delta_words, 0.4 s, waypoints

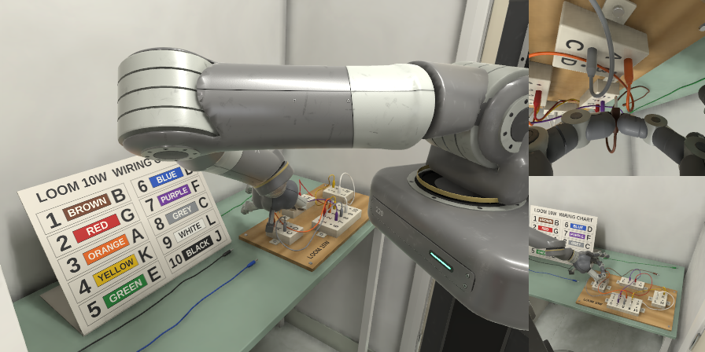R 45 467 920, 13 65 75, -97 -6 22, 1, tips 0 -14 158, 30 95 176, 0 10 161, -30 94 177. Base. Camera 562, 0 38 92, 100 -1 0

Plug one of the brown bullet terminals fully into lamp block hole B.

R right 0 tipaway 0 close 1t500506496i500499500m500491495r500500500 B500500500
